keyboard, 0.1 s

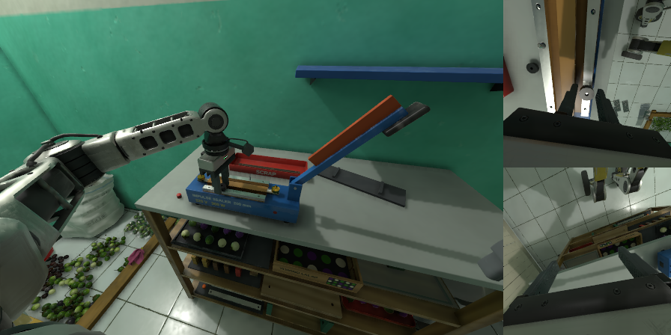R 338 204 74, 0 100 0, -93 0 38, 110. L -91 332 393, 0 100 0, -39 0 -92, 34. Base. Camera 425, 0 56 83, 100 0 0

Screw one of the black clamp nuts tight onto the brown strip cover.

L> q6
